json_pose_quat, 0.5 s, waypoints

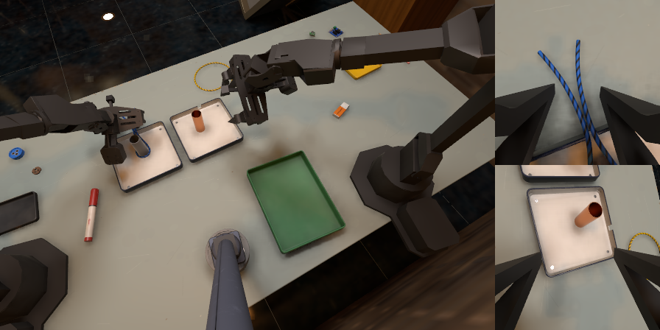R 309 -90 950, 33 41 -85, 93 2 37, 66. L 434 188 833, 53 -12 -84, -18 -98 2, 41. Camera -99 -18 1448, 43 -13 -89, -28 -96 0
{"right": {"position": [0.309, -0.090, 0.950], "rotation": [0.019, -0.645, -0.713, -0.274], "gripper": 0.066}, "left": {"position": [0.434, 0.188, 0.833], "rotation": [0.036, 0.955, -0.084, 0.283], "gripper": 0.041}}

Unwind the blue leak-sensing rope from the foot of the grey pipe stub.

{"right": {"position": [0.308, -0.091, 0.950], "rotation": [0.018, -0.646, -0.713, -0.272]}, "left": {"position": [0.438, 0.186, 0.812], "rotation": [0.031, 0.956, -0.077, 0.280]}}
